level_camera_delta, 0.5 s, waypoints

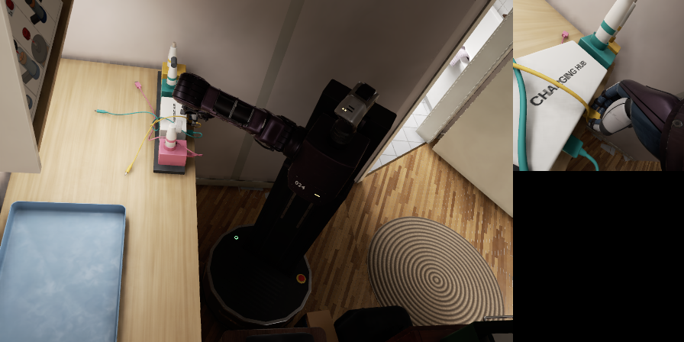R 58 1237 1175, -7 100 -2, -12 1 99, 12, tips 11 26 104, 20 51 105, 4 51 106, -8 36 47, -18 36 43. Base. Camera 1290, 19 77 61, 97 -24 0

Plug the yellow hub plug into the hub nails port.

R498500502500500500488t503522492i498489496m500489495r500499500l500500500 B500500500
